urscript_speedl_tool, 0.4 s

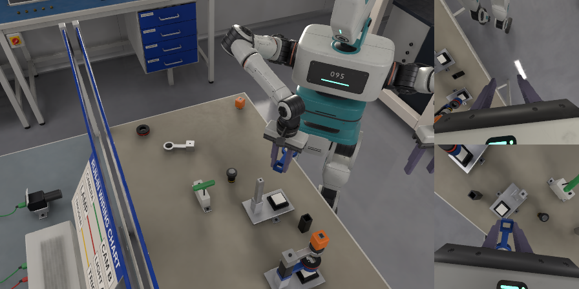R 222 945 794, 0 100 0, -85 0 52, 33. L 622 845 702, 0 100 0, 100 0 7, 60. Base. Camera 1135, 1 73 69, 100 -1 0

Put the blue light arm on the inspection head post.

speedl(in_tool([0.168, 0.047, -0.069, -0.01, 0.00, 1.20]), a=5) # right
rq_move(255) # right
speedl(in_tool([0.000, 0.000, 0.000, 0.00, 0.00, 0.00]), a=5) # left
rq_move(135) # left
set_base([0.000, 0.000, 0.000])
